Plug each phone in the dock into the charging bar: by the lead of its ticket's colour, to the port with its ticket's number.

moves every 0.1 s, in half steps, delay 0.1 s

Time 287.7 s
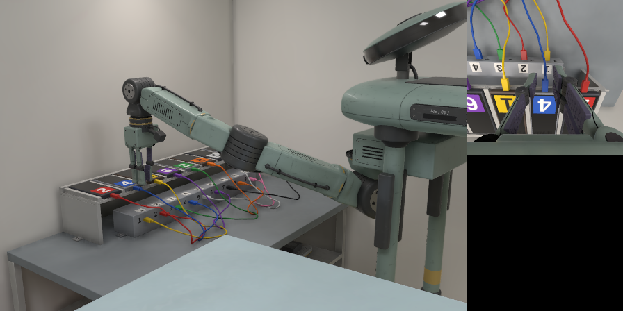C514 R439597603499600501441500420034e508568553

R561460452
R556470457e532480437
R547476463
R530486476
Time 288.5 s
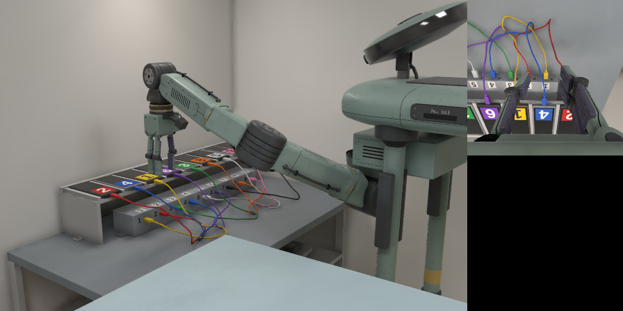C514 R452589592499600501441500420050e516564538

hold
hold
hold
hold
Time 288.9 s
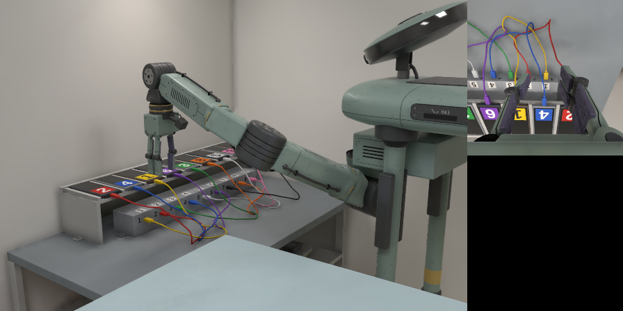C514 R452589592499600501441500420050e516564538

hold
hold
hold
hold
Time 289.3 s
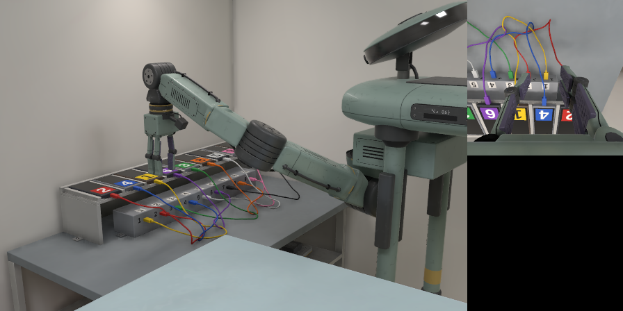C514 R452589592499600501441500420050e516564538

done
